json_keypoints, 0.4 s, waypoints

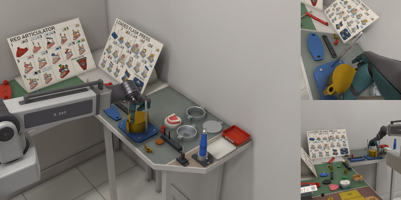R 643 61 928, 0 2 -100, 84 54 1, 63, tips 14 -10 121, 18 101 120, 7 34 81, -9 30 74, -17 31 65. Base. Camera -122 -1188 2029, 45 68 -57, 83 -56 -1
{"arm": {"points": [643.2, 58.7, 1047.5, 608.2, 38.4, 927.2, 677.6, 83.2, 927.8], "thumb": [14.2, -10.1, 121.3], "index": [17.7, 100.8, 119.6], "middle": [6.6, 34.3, 81.5], "ring": [-8.6, 29.8, 73.8], "little": [-17.4, 31.5, 65.4]}, "base": [0.0, 0.0, 0.000]}

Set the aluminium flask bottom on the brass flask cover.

{"arm": {"points": [644.7, 56.9, 1207.0, 608.8, 35.9, 1086.7, 680.0, 82.1, 1087.3], "thumb": [15.2, -10.1, 121.6], "index": [15.1, 104.1, 118.7], "middle": [6.7, 35.9, 86.9], "ring": [-8.6, 31.0, 77.5], "little": [-17.5, 32.8, 68.8]}, "base": [0.1, 0.0, 0.000]}
